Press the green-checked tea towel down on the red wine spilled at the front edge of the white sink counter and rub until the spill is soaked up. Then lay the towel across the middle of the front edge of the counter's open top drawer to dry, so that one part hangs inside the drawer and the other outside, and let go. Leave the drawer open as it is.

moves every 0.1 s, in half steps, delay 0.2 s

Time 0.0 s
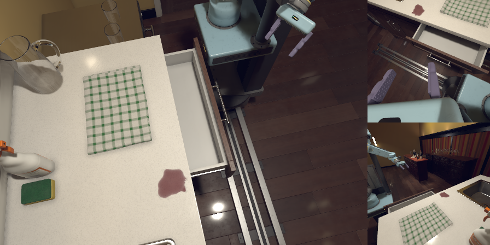C568 R554644372444565449428492569072e544583463

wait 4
Re492500494
hold
hold
Re490502496
hold
Re489500494
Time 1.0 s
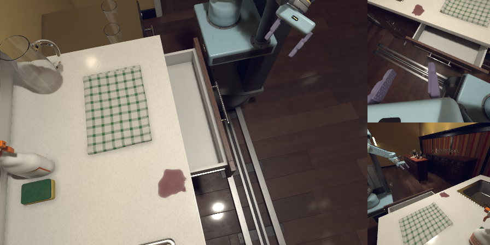C568 R554644372444565449428492569072e542583462

hold
hold
hold
B500501500
B500509500
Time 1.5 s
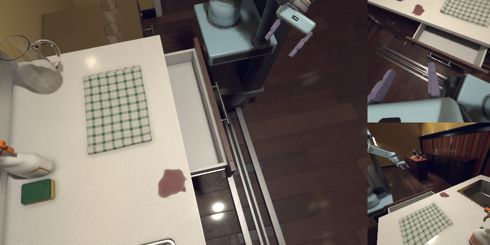C568 R554644372444565449428492569072e541583462

B500524500
B500539500
B500547500
B500545500
B500536500
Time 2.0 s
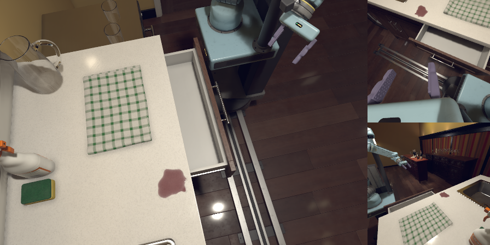C568 R556644360444565449428492569072e543583448

B500520500
hold
hold
hold
hold
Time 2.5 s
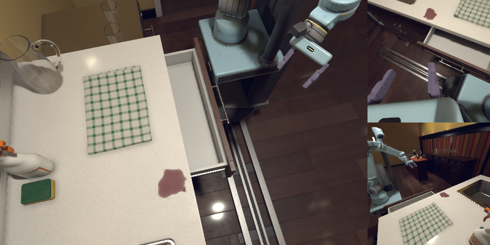C568 R559644347444565449428492569072e546583437

hold
hold
R482504499
R458510494500502500500
R422518490499504501500
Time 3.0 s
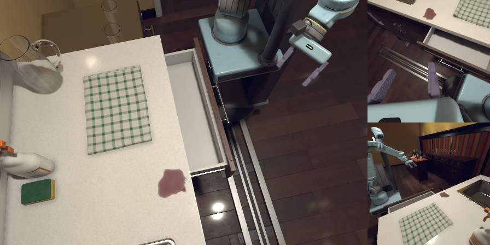C568 R558645348444565449428492569072e545583438

R395524486497504500500
R378528485499504499500
R374530487497506500500
R373532485497506500500
R374534484497506500500
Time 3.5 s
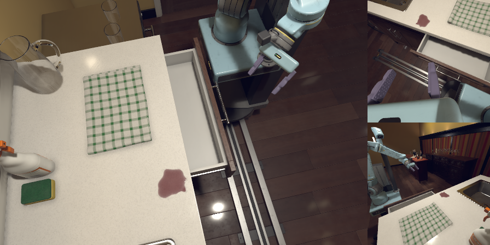C568 R537650345442565450430493571072e544582441

R374534484499506501500
R376534485499504501500
R374536484497506500500
R377538484496506501500
R377542484496506501500
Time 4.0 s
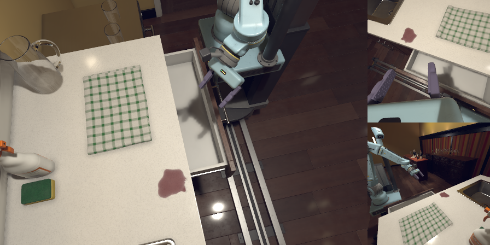C568 R502659341439564452434493575072e534584435

R377542484496508501500
R377544484496508501500
R378550483496508501500
R380554484496508501500
R384556483496510501500
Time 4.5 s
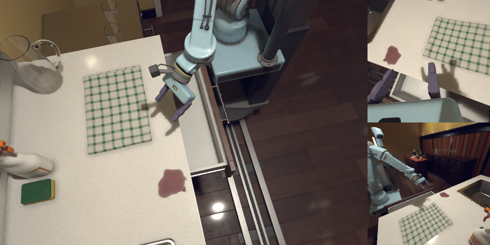C568 R466671337435562455440496580072e513592421

R390562483494510503500
R395570483494512503500
R414574484493512501500e425566462
R435572486493510501500e435564469
R462556490494506503500
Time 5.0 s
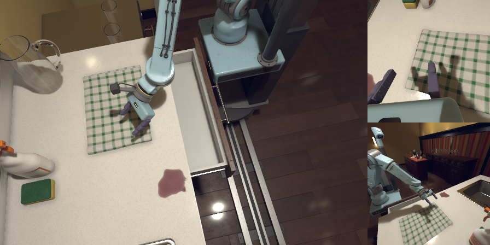C568 R438686333431559459448498585072e497604412

R483536491
R496516496
hold
hold
hold
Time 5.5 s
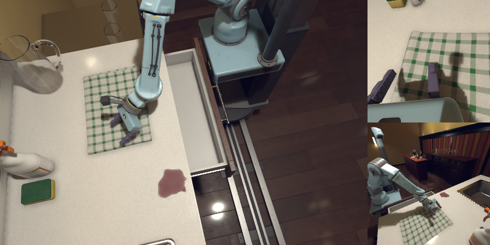C568 R428699331428557460452500588072e487615406

R500500500
R500504503
R497506506
R497508508
R497508508
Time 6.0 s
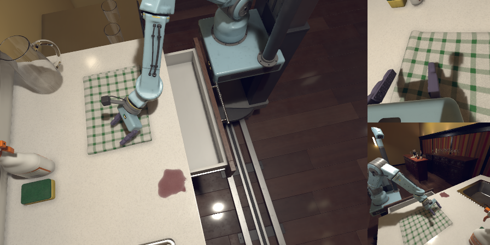C568 R428700331428557460452500588072e486615406

R497508508
R499508507
R499508504
R499510501
R500512500
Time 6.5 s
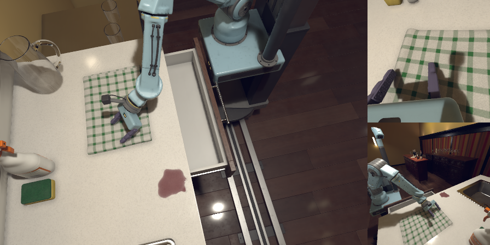C568 R427702333428557460452500588072e485615407

R500512500
R500512500
R500512500
R501512499
R500500500
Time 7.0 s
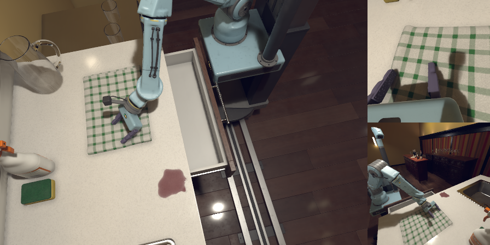C568 R427705333428557460452501588072e484617406

hold
hold
hold
hold
hold
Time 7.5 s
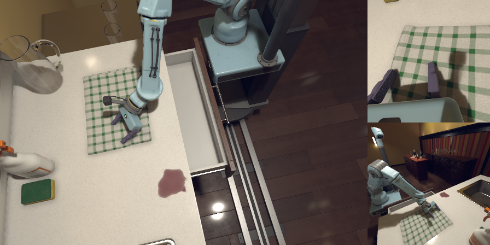C568 R427705334428557460452501588072e484617406

R500506500
R500508500503500500490
R501508499
R501508499503500500481
R501508499
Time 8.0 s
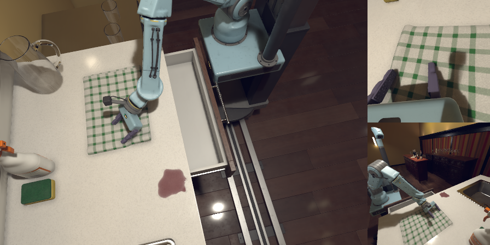C568 R427705334428557460452501588071e484617406

R501508499501500499489
R503508497
R500508497503500500485
R501508496
R501508499503500500485
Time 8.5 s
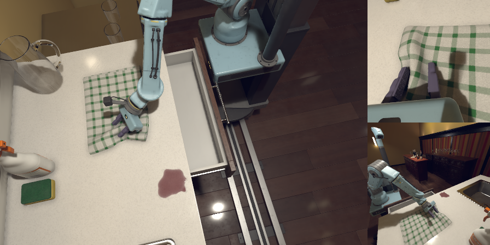C568 R428705333428557460452501588042e484617406

R501508499
R500508497501500499484
R501508496
R501508496501500499485
hold
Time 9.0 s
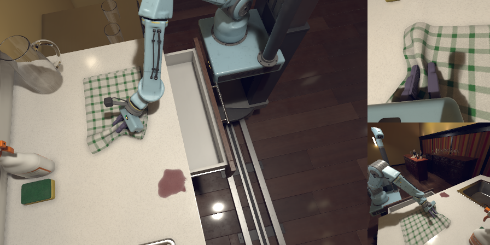C568 R428705332428557460452501588011e484618405

R500508500
hold
R499508501
hold
hold
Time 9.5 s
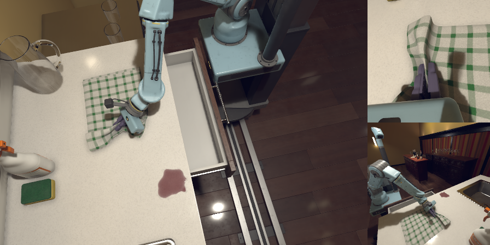C568 R429705331428557460452501588005e485618405

hold
R503486497
R510462490
R524434473
R538422459500498500500
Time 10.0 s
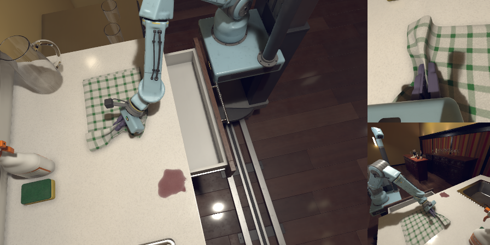C568 R429703331428557461452500588005e487616405

R551432446500486500500
R558452439500474500500
R567474431500468500500
R575488422499466501500
R578500420499464501500
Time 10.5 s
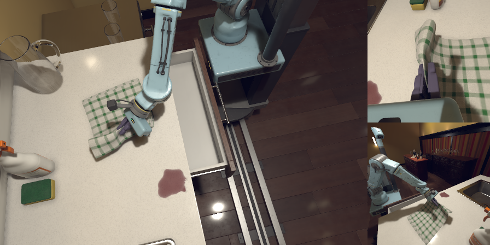C568 R441687318434557452441500581005e496609404

R578506422500466500500e499518476
R579506421500466500500
R581508420499464499500
R578514422497464500500
R577524427499464501500
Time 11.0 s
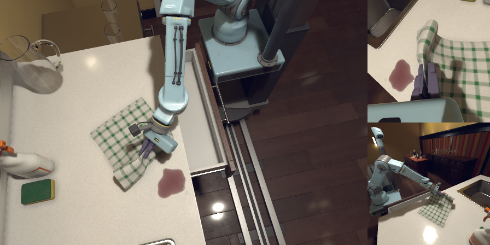C568 R461687298450557435421500561005e497613398

R568536435500474500500
R555546445500484500500
R543552458
R530550470
R520538483
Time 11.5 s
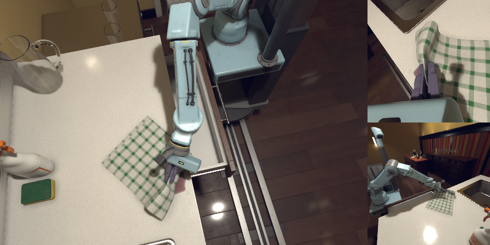C568 R480695280468557424408500539005e498623387

R511526489
hold
R501512499
hold
hold
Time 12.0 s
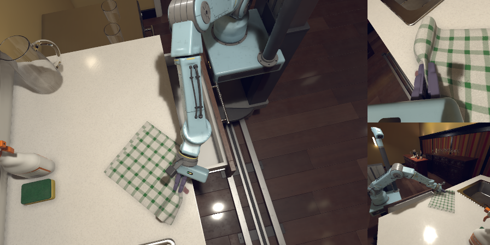C568 R485703275468556424407499538005e499629381

hold
hold
R497510500
R496510499500500497500
R486510489
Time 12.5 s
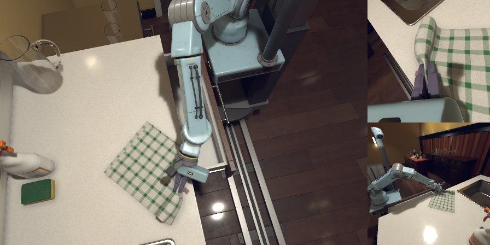C568 R485703275468556424407499538005e499629381

R469510474
R453506493
R439506535
R446506565
R471508568
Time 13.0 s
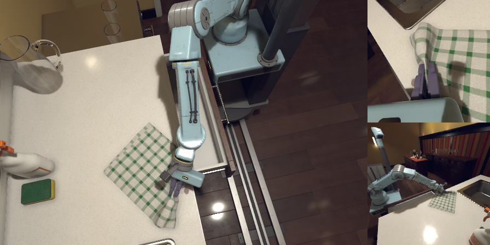C568 R480704272469557423407501538005e498632380

R508506551
R538506527
R565508497
R582508469
R579508444
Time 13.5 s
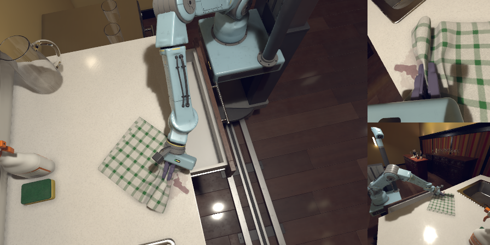C568 R478704285469556423408501538005e491627388

R568508427
R550508422
R526508429
R493508450
R460508474
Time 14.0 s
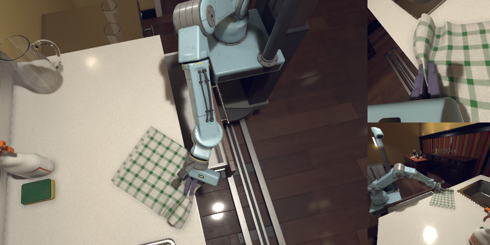C568 R494704271468556424408500539005e504631377

R434510504
R415510531
R414508558
R422510575
R446510579
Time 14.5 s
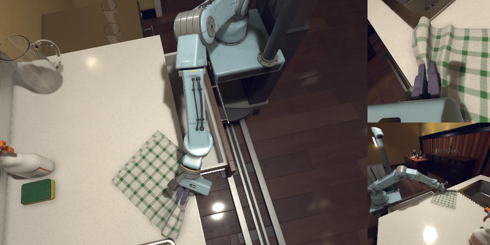C568 R484704267469556423407501538005e501635376

R473510575
R508510554
R540510528
R564510499
R582510469
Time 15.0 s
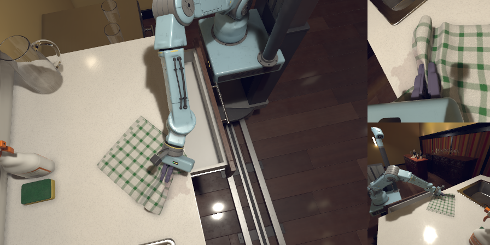C568 R475705285469555423408501538005e489628389

R582510444
R572510425
R548510424
R526510429
R495510449
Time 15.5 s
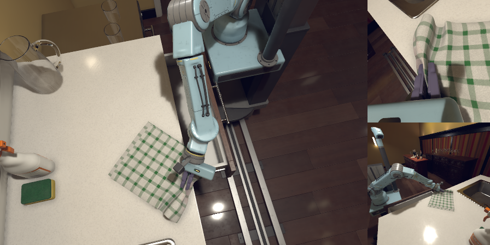C568 R493704273468556423408500539005e503632377

R463510472
R432510503
R414510532
R412510559
R422512575
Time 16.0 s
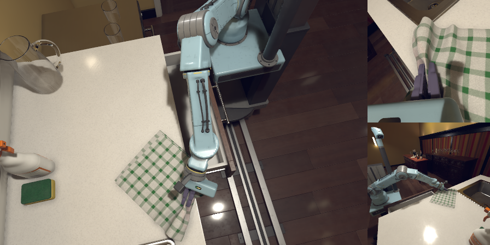C568 R489704264470556423407501537005e503636375

R449512576
R484512564
R503510542503500500500
hold
R500512508
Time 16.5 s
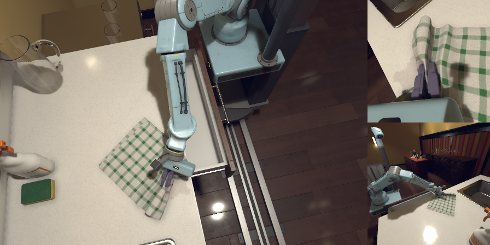C568 R475705282469555423407501538005e488630388

hold
hold
R499508507
R500490511504496501500
R503464517504490501500
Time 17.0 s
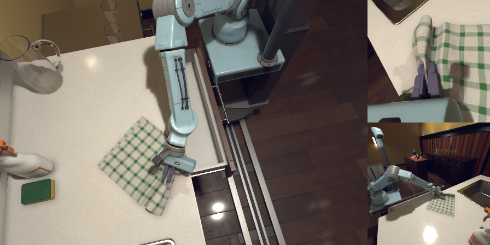C568 R475705283469555423407501538005e488630389

R507428524503486503500
R513406530504482504500
R520398534504480504500
R525398537503480503500
R528404540504482501500
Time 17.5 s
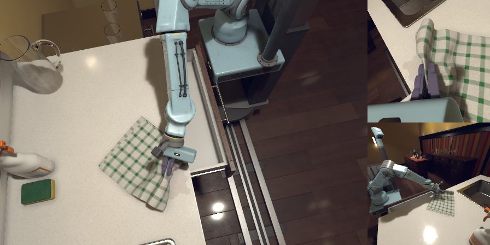C568 R476691288475557422404498529005e493618396

R535408541504482501500
R541408544503480500500
R544412547501480499500
R548414548501480499500
R552420550503480497500
